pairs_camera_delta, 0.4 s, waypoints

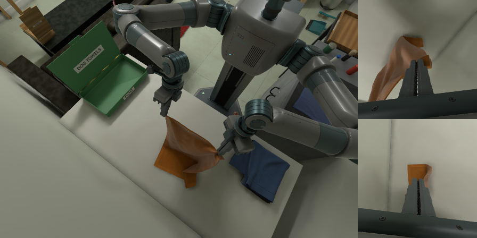R -64 -27 750, -21 56 80, 54 -62 57, 3. L 172 131 700, -21 56 80, 20 83 -52, 3. Base. Camera 1112, 3 -34 -94

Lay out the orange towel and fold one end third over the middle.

R: position x=+23 y=-18 z=+48 rotation rx=+4.5 ry=+2.9 rz=-0.9 grip=-2 | L: position x=+22 y=-18 z=+49 rotation rx=+4.4 ry=+3.0 rz=-0.9 grip=-3 | base forward=+0 left=+0 turn_left=+0.0
